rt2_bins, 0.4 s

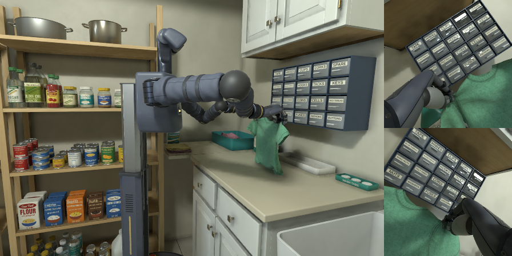R 608 -1 1177, 61 36 -70, 68 20 70, 0, tips 15 42 125, 21 49 125, 2 50 127, -13 47 122, -28 49 109. L 542 220 1178, 69 10 -71, -69 -21 -70, 0, tips 15 -39 125, 20 -51 126, 5 -50 125, -12 -47 122, -28 -49 109. Base. Camera 288 -1078 1286, -9 99 -13, 100 10 1

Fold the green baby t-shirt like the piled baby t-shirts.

0 106 120 104 130 125 131 255 128 128 128 128 128 128 128 128 128 128 128 128 128 128 128 105 120 104 129 124 129 255 128 128 128 128 128 128 128 128 128 128 128 128 128 128 128 128 128 128
